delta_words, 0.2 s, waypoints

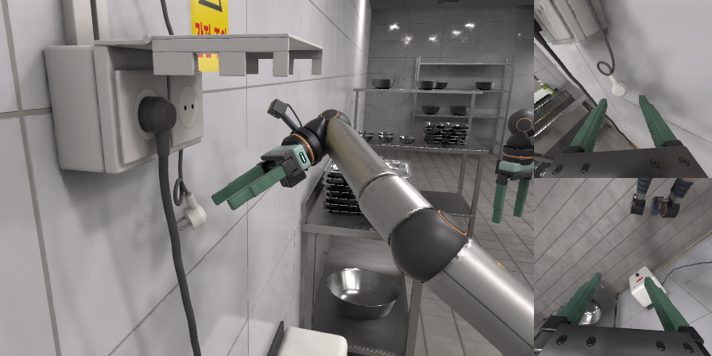R 604 342 927, 0 100 0, -87 0 -49, 80. L -59 192 581, -77 41 -50, -45 20 87, 58. Camera 1494, 0 26 96, 100 -1 0

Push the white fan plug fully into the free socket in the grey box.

R right 0 L left 9 down 1 near 8
